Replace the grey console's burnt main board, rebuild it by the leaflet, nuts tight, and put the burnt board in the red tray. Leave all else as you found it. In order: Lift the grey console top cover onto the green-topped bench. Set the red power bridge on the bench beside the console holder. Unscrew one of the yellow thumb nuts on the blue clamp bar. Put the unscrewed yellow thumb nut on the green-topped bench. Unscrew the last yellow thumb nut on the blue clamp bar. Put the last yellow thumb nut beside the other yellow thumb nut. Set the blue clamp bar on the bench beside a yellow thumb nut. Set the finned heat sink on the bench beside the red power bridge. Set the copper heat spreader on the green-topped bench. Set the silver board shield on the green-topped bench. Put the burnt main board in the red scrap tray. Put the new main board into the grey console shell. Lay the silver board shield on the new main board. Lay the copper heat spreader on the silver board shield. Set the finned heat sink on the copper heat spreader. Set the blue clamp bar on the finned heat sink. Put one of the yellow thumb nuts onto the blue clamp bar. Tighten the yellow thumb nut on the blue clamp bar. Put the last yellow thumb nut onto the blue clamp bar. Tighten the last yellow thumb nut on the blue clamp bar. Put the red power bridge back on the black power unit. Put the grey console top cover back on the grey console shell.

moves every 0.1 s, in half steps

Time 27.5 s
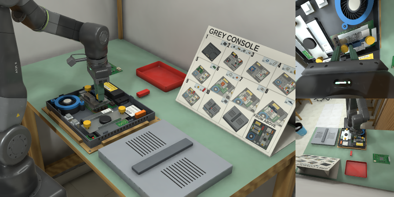C531 R457673540500600500469500595028e407559485

R500500500500604500500
R500500500500606500500
R498500498500606500500
R498498498500606500500
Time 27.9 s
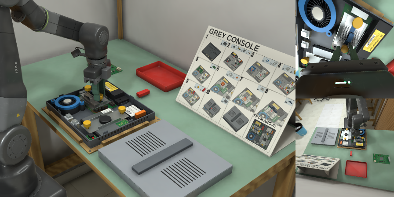C531 R457673540500600500548500588028e406559485

R500498500500606500500
R500500500500606500500
R500500500500606500500
R500500498500606500500
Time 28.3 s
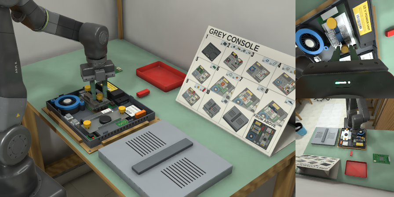C531 R457673540500600500597500525028e406559485

R500498498500606500500
R500498500500606502500
R500500500500606502500
R500500498500606500500
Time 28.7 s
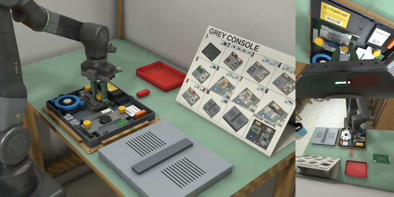C531 R457673540500600500584500446028e407559485

R500500498500604500500
R500500500500604500500
R500500500500606500500
R498498498500606500500
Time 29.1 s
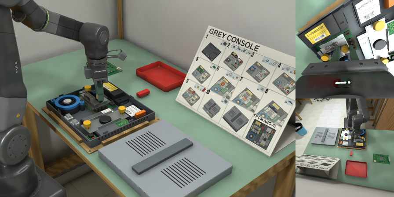C531 R457673540500600500519500402028e407559486

R500498498500606500500
R500500500500606500500
R500500500500606500500
R500498498500606500500
